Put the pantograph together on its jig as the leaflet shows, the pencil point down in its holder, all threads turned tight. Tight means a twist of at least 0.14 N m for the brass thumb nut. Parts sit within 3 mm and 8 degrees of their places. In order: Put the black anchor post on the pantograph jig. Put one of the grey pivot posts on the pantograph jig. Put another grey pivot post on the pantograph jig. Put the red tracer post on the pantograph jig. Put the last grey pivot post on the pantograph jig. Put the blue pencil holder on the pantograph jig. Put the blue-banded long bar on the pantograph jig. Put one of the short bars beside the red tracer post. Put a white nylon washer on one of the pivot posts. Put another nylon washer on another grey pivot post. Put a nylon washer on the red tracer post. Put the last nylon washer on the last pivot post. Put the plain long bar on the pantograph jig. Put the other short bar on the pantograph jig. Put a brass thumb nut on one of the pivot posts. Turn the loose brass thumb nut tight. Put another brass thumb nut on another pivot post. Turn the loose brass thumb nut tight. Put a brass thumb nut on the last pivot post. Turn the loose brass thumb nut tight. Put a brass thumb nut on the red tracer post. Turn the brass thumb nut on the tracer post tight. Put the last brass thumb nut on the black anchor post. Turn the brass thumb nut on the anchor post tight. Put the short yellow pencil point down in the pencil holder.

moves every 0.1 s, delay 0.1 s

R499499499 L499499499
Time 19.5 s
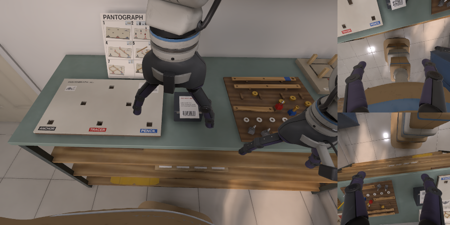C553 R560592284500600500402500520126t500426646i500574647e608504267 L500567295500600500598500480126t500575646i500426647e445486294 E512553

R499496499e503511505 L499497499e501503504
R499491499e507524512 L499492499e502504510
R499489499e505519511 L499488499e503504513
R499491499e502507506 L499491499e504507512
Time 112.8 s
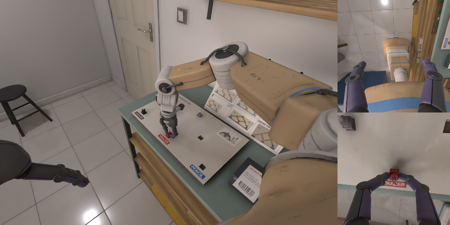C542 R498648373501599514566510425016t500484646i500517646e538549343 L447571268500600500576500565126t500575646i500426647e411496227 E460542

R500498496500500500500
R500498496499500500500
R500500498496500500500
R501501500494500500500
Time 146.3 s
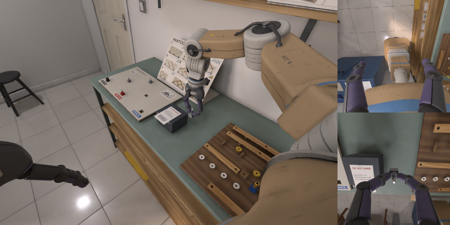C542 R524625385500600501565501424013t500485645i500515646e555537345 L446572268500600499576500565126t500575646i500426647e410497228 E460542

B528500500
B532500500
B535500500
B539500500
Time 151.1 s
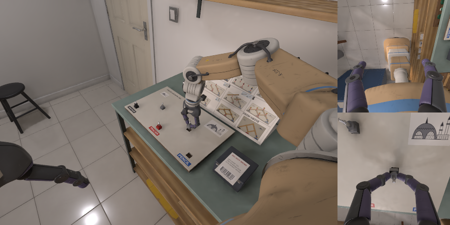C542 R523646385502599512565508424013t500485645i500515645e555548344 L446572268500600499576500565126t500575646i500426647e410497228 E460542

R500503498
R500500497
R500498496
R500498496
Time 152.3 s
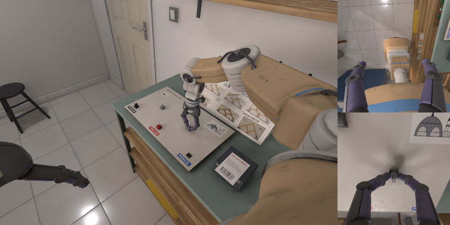C542 R523649385501600499565499424013t500485645i500515645e546552344 L446572268500600499576500565126t500575646i500426647e411497228 E460542

hold
Rt500507498i500492498
Rt500502499i500497499
Rt500499500i500501500
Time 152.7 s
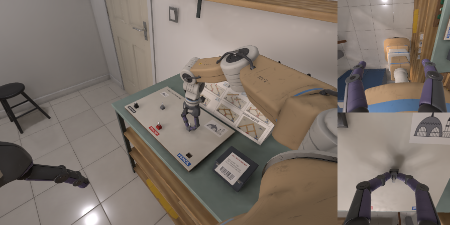C542 R523649386501600499565499424013t500485645i500515646e546552344 L446572268500600499576500565126t500575646i500426647e410497228 E460542

Rt500496500i500503500
Rt500495500i500504500
Rt500492500i500508500
Ri500506500
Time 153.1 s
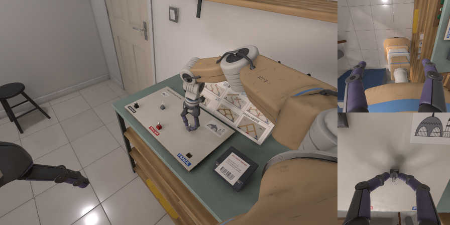C542 R523649386501600499565499424022t500480645i500519646e546552344 L446572268500600499576500565126t500575646i500426647e410497228 E460542

Rt500496501
R501496497
R501488497i500501500
R500476498t500499500
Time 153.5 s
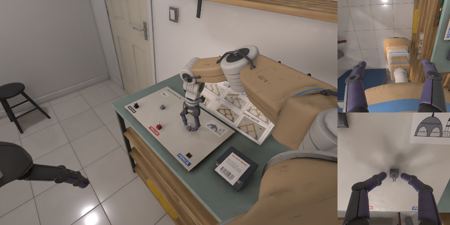C542 R523648385501600500565499424032t500475646i500524646e547550344 L446572268500600499576500565126t500575646i500426647e410497228 E460542

R500460497
R501449495500504500500
R508453485500518499500
R513462475500532500500e532476497 Le500501501
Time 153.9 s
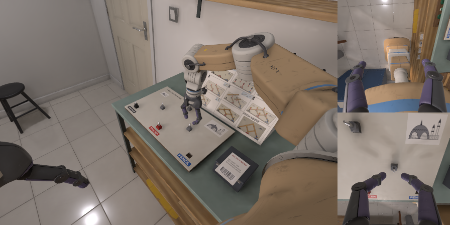C542 R523632385500600500561500421033t500474646i500525646e556540345 L446572268500600499576500565126t500575646i500426647e410497228 E460542

R517479468500542500500e534483494
R519492464499547500500e533494493
R520498463499549500500e534503492
R519499464499550501500e530500490
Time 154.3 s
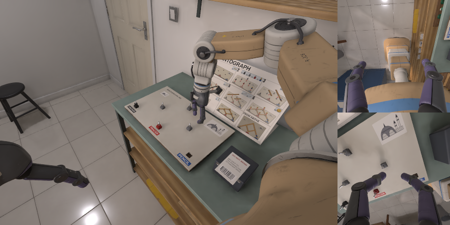C542 R530625372500600501506501400033t500474646i500525646e572536342 L446572268500600499576500565126t500575646i500426647e410497228 E460542

R518500465499548501500
R517499467499545500500
R514499474499535500500
R510499481499525500500
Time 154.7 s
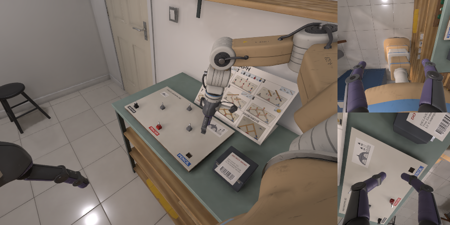C542 R538625359500600501444501417033t500474646i500525646e583537337 L446572268500600499576500565126t500575646i500426647e410497228 E460542

R504499489499513500500
hold
hold
hold
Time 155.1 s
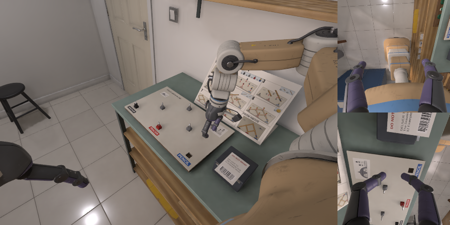C542 R539625356500600500431500428033t500474646i500525646e585538337 L446572268500600499576500565126t500575646i500426647e410497228 E460542

hold
B497500500
B490500500
R501498498 B482500500
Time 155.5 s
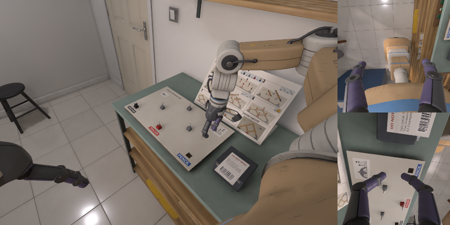C542 R539625356500600500431500428033t500474646i500525646e586538335 L446572268500600499576500565126t500575646i500426647e411497227 E460542

B474500500
B467500500
B461500500
B454500500
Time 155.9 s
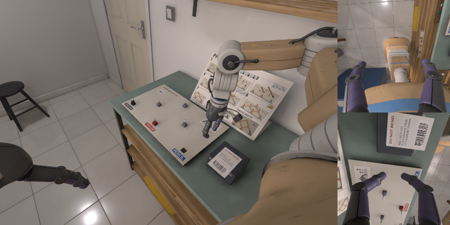C542 R540625356500600500431500428033t500474646i500525646e587538334 L446572268500600499576500565126t500575646i500426647e412497226 E460542

B447500500
B442500500
B437500500
B433500500
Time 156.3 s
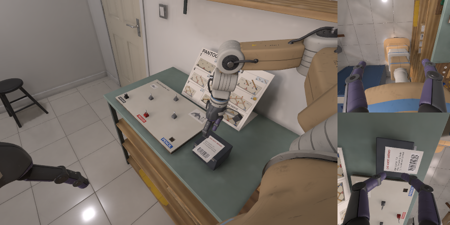C542 R540625356500600500431500428033t500474646i500525646e588538333 L446572268500600499576500565126t500575646i500426647e413497225 E460542

R500498498 B430500500
B428500500
B426500500
B426500499
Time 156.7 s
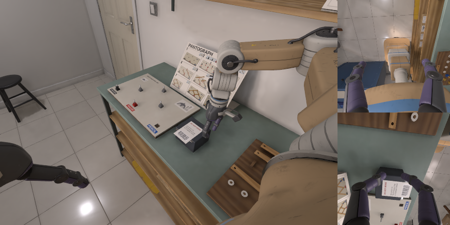C542 R540625356500600500431500428033t500474646i500525646e588538333 L446572268500600499576500565126t500575646i500426647e413497225 E460542

B426500499
B425500500
B428500500
B429500500
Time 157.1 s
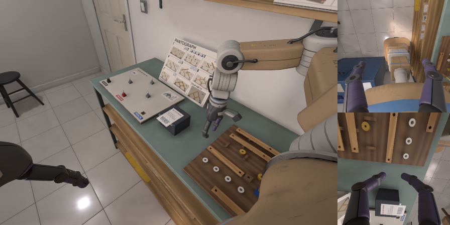C542 R539625356500600500431500428033t500474646i500525646e587538334 L446572268500600499576500565126t500575646i500426647e412497225 E460542

B432500500
B438500500
B442500500
B447500500
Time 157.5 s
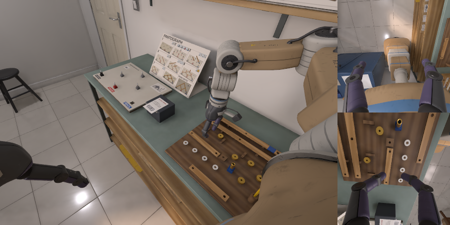C542 R539625356500600500431500428033t500474646i500525646e586538335 L446572268500600499576500565126t500575646i500426647e412497226 E460542

B453500500
B458500500
B466500500
B474500500
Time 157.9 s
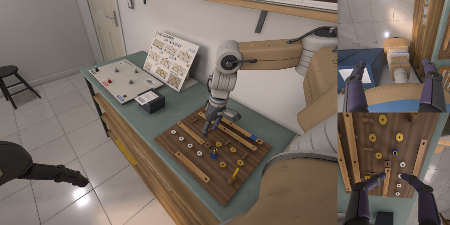C542 R539625356500600500431500428033t500474646i500525646e585538336 L446572268500600499576500565126t500575646i500426647e410497228 E460542

B481500500
B488500500
hold
hold
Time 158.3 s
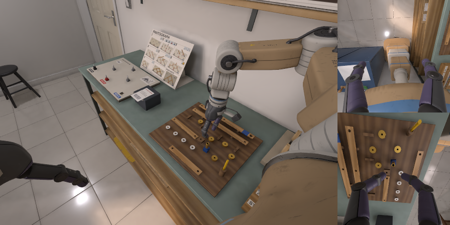C542 R539625357500600500431500428033t500474646i500525646e584538337 L446572268500600499576500565126t500575646i500426647e410497229 E460542

hold
R500507498
R501516498500499500500
R501527499500498500500
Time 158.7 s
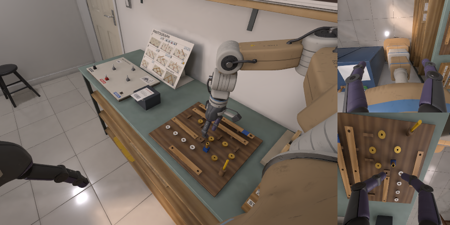C542 R539628356500600500431500428033t500474646i500525646e584539337 L446572268500600499576500565126t500575646i500426647e410497228 E460542

R500533500501498500500
R500530499
R500520499501499501500
R500509499
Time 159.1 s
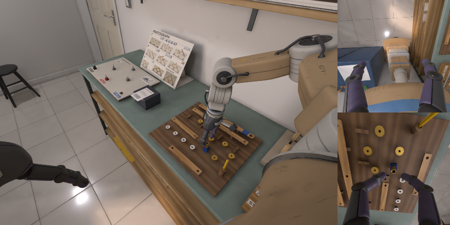C542 R539640356501600500433500426033t500474646i500525646e581543338 L446572268500600499576500565126t500575646i500426647e410497228 E460542

hold
R500499498
hold
hold
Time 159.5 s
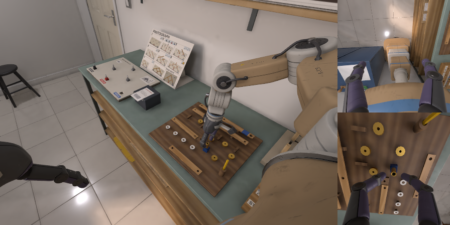C542 R539642357500600500433500426033t500474646i500525646e581543338 L446572268500600499576500565126t500575646i500426647e410497228 E460542

hold
hold
R500498498
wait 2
R501506498
R501514498
R501517499
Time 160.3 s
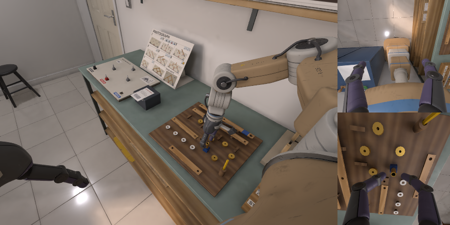C542 R540644356500600500433500426033t500474646i500525646e581545338 L446572268500600499576500565126t500575646i500426647e410497228 E460542

R500515499
R500512498500500500500
R500509499
R500505499
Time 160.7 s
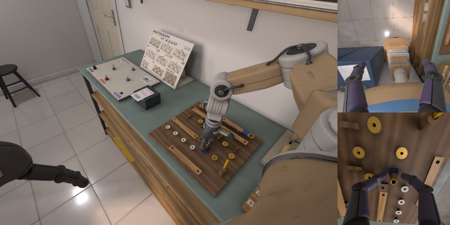C542 R540651356500600500433500426033t500474646i500525646e578547339 L446572268500600499576500565126t500575646i500426647e410497228 E460542

R500501499
hold
Rt500505500i500496501
hold
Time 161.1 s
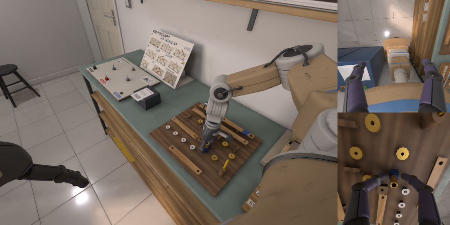C542 R540652356500600500433500426032t500475646i500524646e578548339 L446572268500600499576500565126t500575646i500426647e410497228 E460542

Rt500505500i500496500
Rt500505500i500494500
Rt500505500i500494500
Rt500505500i500495500
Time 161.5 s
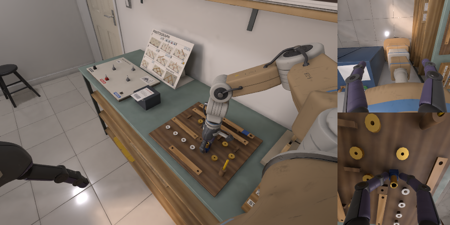C542 R540652356500600500433500426020t500482646i500518647e578548339 L446572268500600499576500565126t500575646i500426647e410497228 E460542

Rt500501499i500498499
Rt500505498i500492497
Rt500508497i500487495
Rt500510496i500485494
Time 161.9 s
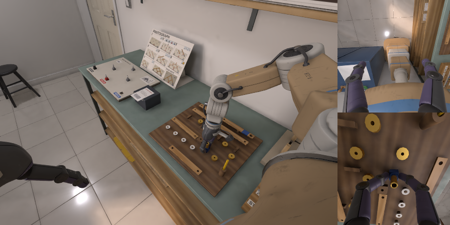C542 R540652356500600500433500426017t500483646i500517647e578548339 L446572268500600499576500565126t500575646i500426647e410497228 E460542

hold
Rt500510496i500485494
hold
hold
R500489498
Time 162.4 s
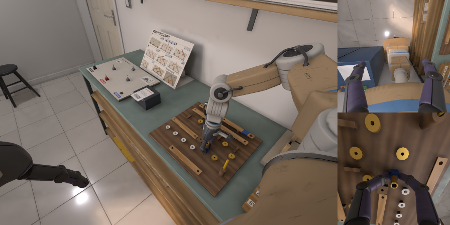C542 R540652356500600500433500426016t500483646i500517646e578548339 L446572268500600499576500565126t500575646i500426647e410497228 E460542

R500479498
R500464499
R499453499e508481498
R493446501
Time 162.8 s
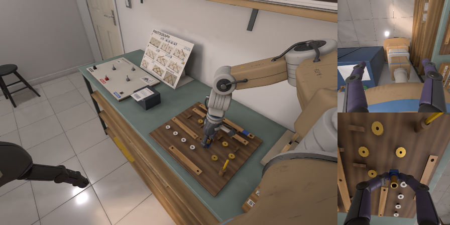C542 R540639356500600501433500426016t500483646i500517646e583543338 L446572268500600499576500565126t500575646i500426647e410497228 E460542

R485448504500501499500
R468466512499503499500e471484513
R452485520499504499500e448486519
R443496524500505499500e436489518
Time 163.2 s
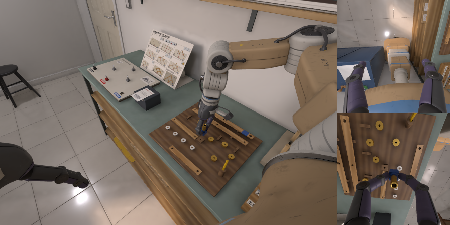C542 R527626362500600500431500428016t500483646i500517646e572536342 L446573268500600499576500565126t500575646i500426647e410497229 E460542

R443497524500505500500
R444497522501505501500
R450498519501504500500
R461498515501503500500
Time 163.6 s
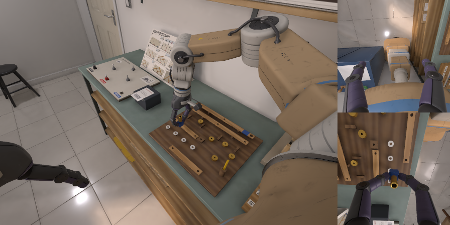C542 R505625371501600499426500433016t500483646i500517646e547535344 L446572268500600499576500565126t500575646i500426647e411497228 E460542

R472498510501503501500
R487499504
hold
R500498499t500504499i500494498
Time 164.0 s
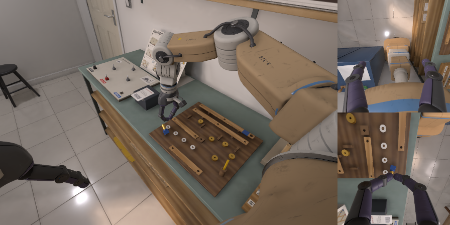C542 R498625374500600500424500435000t500491643i500505642e538536343 L447572268500600499576500565126t500575646i500426647e411497228 E460542

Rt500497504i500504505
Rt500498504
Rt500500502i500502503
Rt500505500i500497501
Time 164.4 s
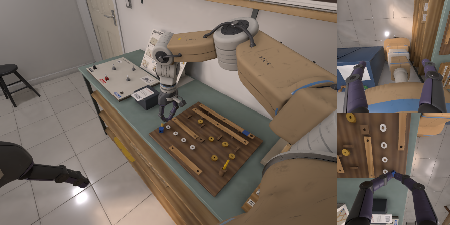C542 R497625375500600500424500435002t500490646i500509647e538536343 L446572268500600499576500565126t500575646i500426647e411497228 E460542

R500498498500499500500t500496500i500505500
R500498498500492500500t500482500i500518500
R500498498500484500500
R500498498500472500500
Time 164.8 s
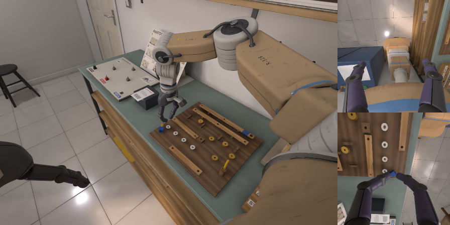C542 R497625375500600500432500427026t500477646i500520647e537535343 L446572268500600499576500565126t500575646i500426647e411497228 E460542

R500498498500462500500
R501498498501456500500
R500498497501453500500
R500498497500451500500
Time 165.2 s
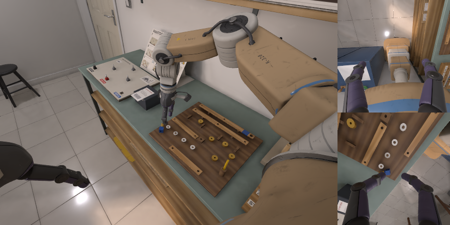C542 R497625375500600500485500401035t500473646i500526647e537533343 L446572268500600499576500565126t500575646i500426647e411497228 E460542

R500499498500451500500e495500499
R500498498501453500500
R501498498501452500500e496502499
R500498498500452500500
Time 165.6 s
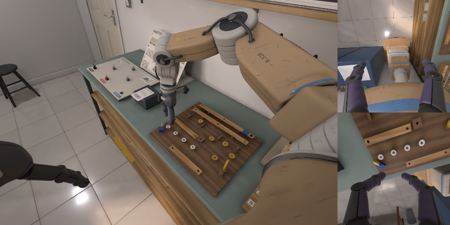C542 R497625375500600500553500415035t500473646i500526647e537532343 L446572268500600499576500565126t500575646i500426647e411497228 E460542

R500499498500453500500e497503500
R500498498501454500500
R501498498500456500500e498503500
R500498498500465500500
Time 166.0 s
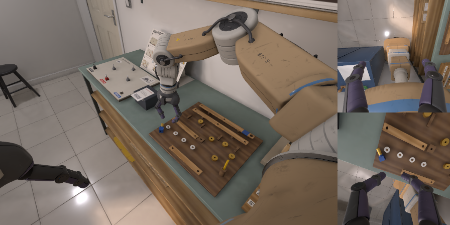C542 R497625375500600500594500466036t500473646i500526647e537532343 L446572268500600499576500565126t500575646i500426647e411497228 E460542

R500499498500476500500
R500498498501487500500
hold
hold
